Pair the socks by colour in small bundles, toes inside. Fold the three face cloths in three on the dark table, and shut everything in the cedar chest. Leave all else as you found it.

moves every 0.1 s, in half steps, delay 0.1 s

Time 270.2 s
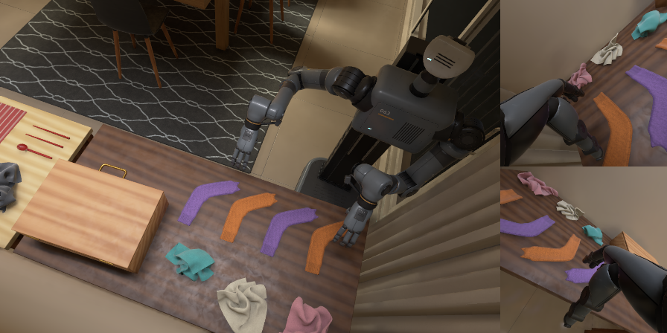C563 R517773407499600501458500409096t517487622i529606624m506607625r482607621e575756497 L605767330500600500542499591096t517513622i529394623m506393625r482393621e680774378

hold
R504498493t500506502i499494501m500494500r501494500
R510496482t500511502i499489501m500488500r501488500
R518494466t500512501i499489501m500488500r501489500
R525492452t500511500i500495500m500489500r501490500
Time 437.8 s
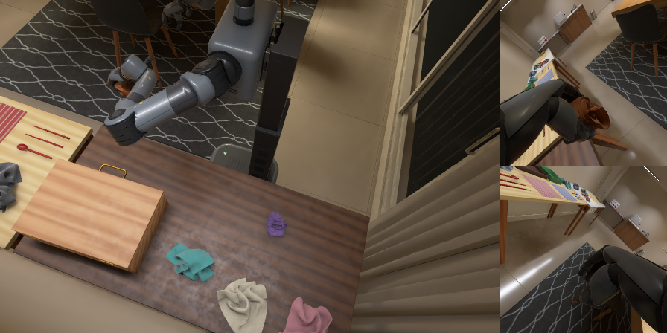C563 R427762574495600501401495514026t516526623i525568624m506568625r486568621e524666596 L387761477499600501589502454038t516481624i526426625m506426624r485426621e424688378

B500500507
B501500510
B501500512
B501500513
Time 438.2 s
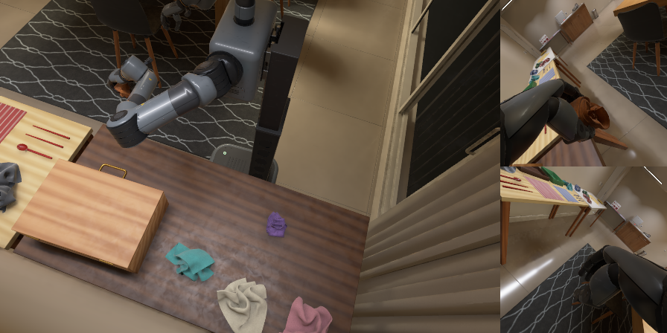C563 R424762571495600501401495511026t516526623i525568624m506568625r486568621e521666597 L387761473498600501590502456038t516481624i526426625m506426624r485426621e426688376

B501500514
B501500515
B501500517
B502500517
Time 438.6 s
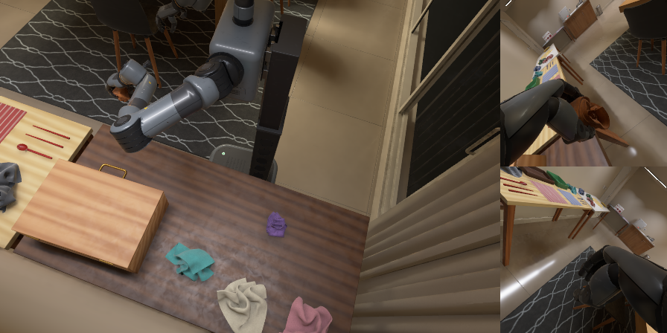C563 R420762568495600501400495508026t516526623i525568624m506568625r486568621e516666597 L386761468498600501592502460038t516481624i526426625m506426624r485426621e428688373

B502500517
B501500517
B501500517
B501500516
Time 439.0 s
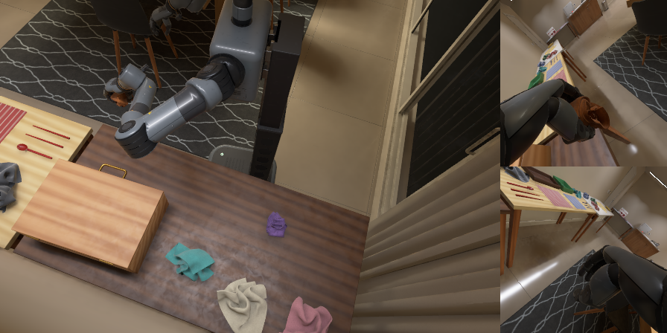C563 R413762562495600500400495502026t516526623i525568624m506568625r486568621e507666596 L386761461498600501594502465038t516481624i526426625m506426624r485426621e434688368

B501500514
B501500513
B502500511
B501500510
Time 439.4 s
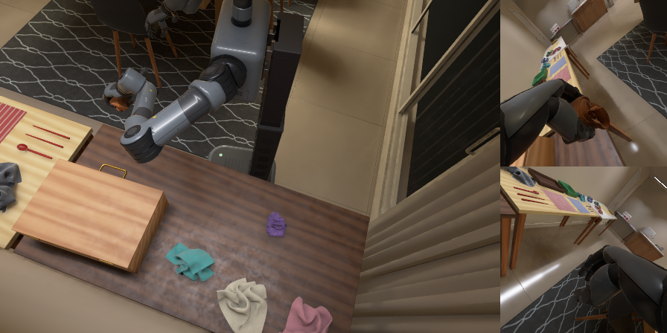C563 R409762558495600500400495498026t516526623i525568624m506568625r486568621e502666596 L386761456498600501595502469038t516481624i526426625m506426624r485426621e437688364

B501500507
B500500505
B500500503
hold
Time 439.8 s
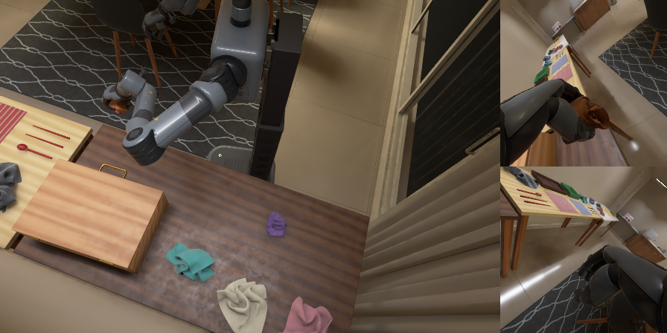C563 R407762556495600500400495496026t516526623i525568624m506568625r486568621e499666596 L386761453498600501596502471038t516481624i526426625m506426624r485426621e439688363

B501500502
B501500505
B501500508
B500500511
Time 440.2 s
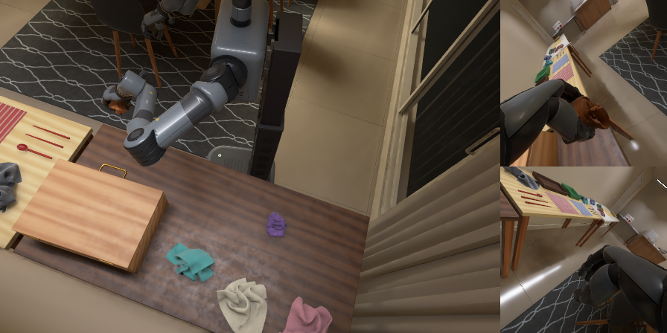C563 R406762555495600500400495495026t516526623i525568624m506568625r486568621e498666596 L385761452498600501596502472038t516481624i526426625m506426624r485426621e439688363

B501500512
B501500514
B501500515
B501500517
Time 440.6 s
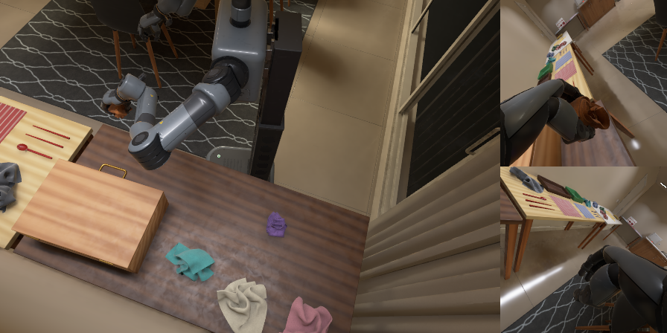C563 R402762550495600500401495491026t516526623i525568624m506568625r486568621e492666595 L386761446498600501597502476038t516481624i526426625m506426624r485426621e444688359

B502500517
B502500517
B501500516
B501500515
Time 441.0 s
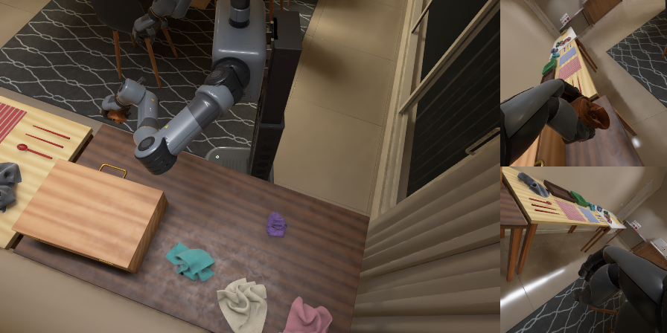C563 R398762544495600499401495486026t516526623i525568624m506568625r486568621e486666594 L386761440498600500598502480038t516481624i526426625m506426624r485426621e448688356

B501500513
B501500512
B501500510
B501500508
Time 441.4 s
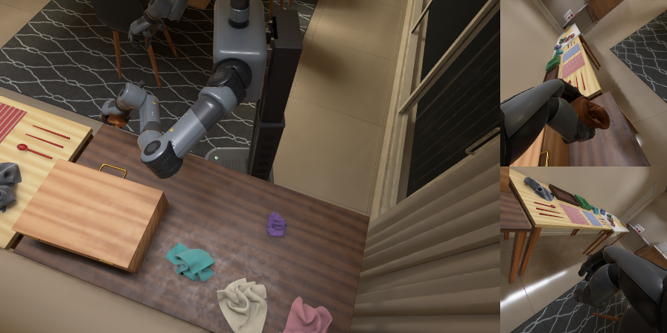C563 R394762539495600499402495482026t516526623i525568624m506568625r486568621e479666592 L387761435498600500599502485038t516481624i526426625m506426624r485426621e453688353

B500500505
B500500503
hold
B500500502
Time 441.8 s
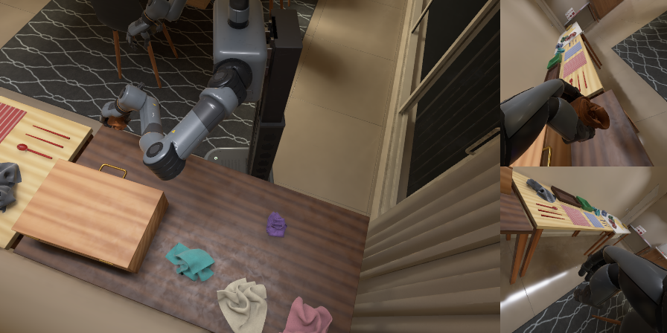C563 R393762538495600499402495481026t516526623i525568624m506568625r486568621e478666591 L388761433498600500599502486038t516481624i526426625m506426624r485426621e454688352

B500500505
B501500508
B501500511
B501500513
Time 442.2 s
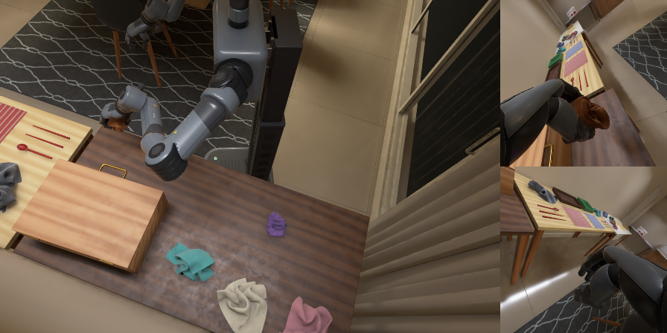C563 R392762536495600499402495479026t516526623i525568624m506568625r486568621e476666591 L388761431498600500599502487038t516481624i526426625m506426624r485426621e455688352

B501500515
B501500515
B501500516
B502500516
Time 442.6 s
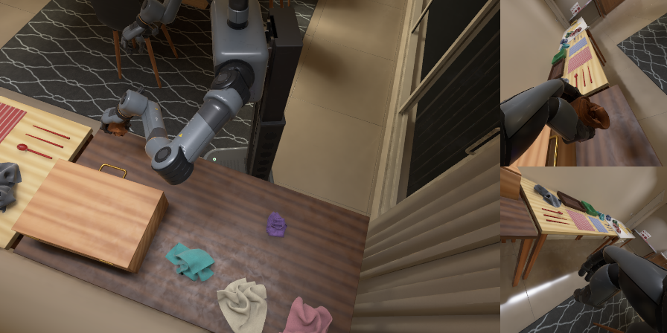C563 R388762530495600499403495475026t516526623i525568624m506568625r486568621e470666589 L389761426498600500600502492038t516481624i526426625m506426624r485426621e460688349

B502500517
B501500516
B501500515
B501500513
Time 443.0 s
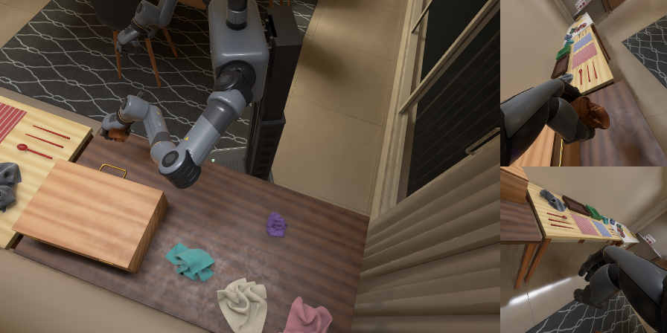C563 R384762523495600499405495469026t516526623i525568624m506568625r486568621e462666586 L391761418498600500600502497038t516481624i526426625m506426624r485426621e467688346

B501500511
B500500509
B500500507
B500500505
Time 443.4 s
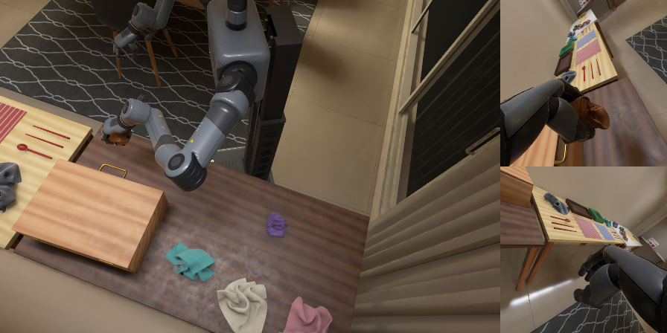C563 R382762519495600498406495466026t516526623i525568624m506568625r486568621e458666584 L392761415498600500600502500038t516481624i526426625m506426624r485426621e470688344

hold
B500500501
B500500502
B500500505
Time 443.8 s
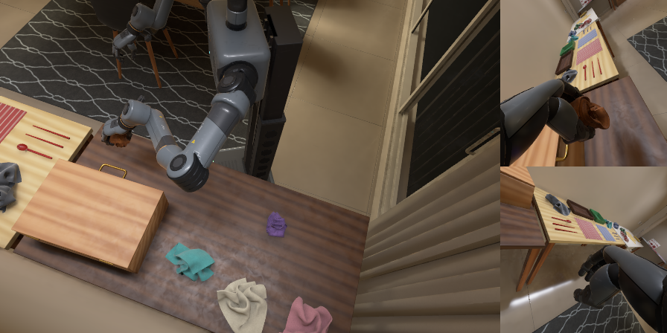C563 R382762518495600498406495466026t516526623i525568624m506568625r486568621e457666584 L392761414498600500600502501038t516481624i526426625m506426624r485426621e471688344

B501500509
B501500511
B501500513
B501500514
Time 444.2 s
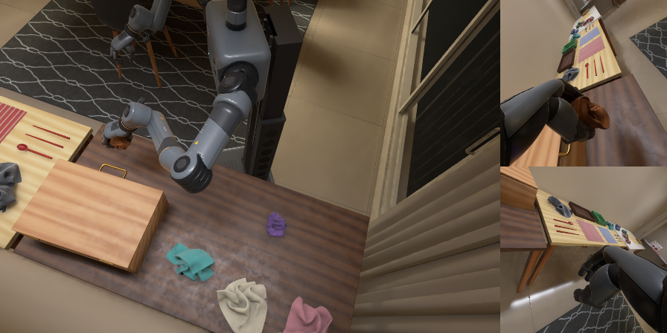C563 R380762514495600498407495463026t516526623i525568624m506568625r486568621e455666583 L394761411498600500600502504038t516481624i526426625m506426624r485426621e473688343

B501500516
B501499516
B501499517
B502499518
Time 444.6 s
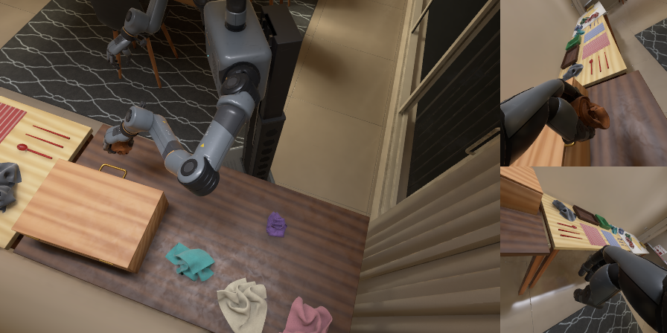C563 R377762507495600498409495459026t516526623i525568624m506568625r486568621e448666579 L396761404498600500600502509038t516481624i526426625m506426624r485426621e480688341

B502499518
B502499517
B502499515
B501499513
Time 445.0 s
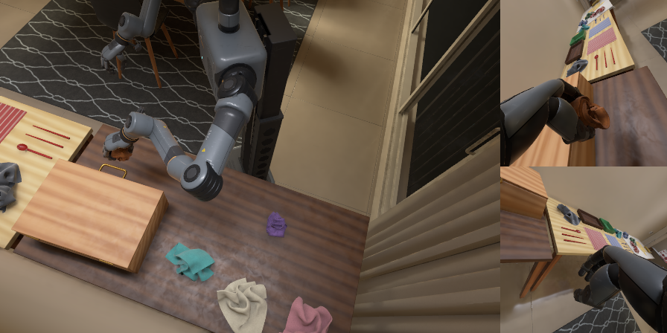C563 R374762500496600498411495455026t516526623i525568624m506568625r486568621e445665577 L397762398499600500599501513038t516481624i526426625m506426624r485426621e485688339

B501498511
B501498509
B501498506
hold
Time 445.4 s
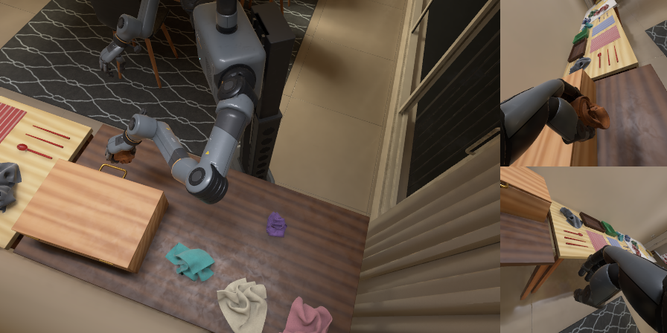C563 R374761497495600498412495452026t516526623i525568624m506568625r486568621e444664575 L399761396498600500599502516038t516481624i526426625m506426624r485426621e490687338

B501498502
B501498503
B501498506
B501498509
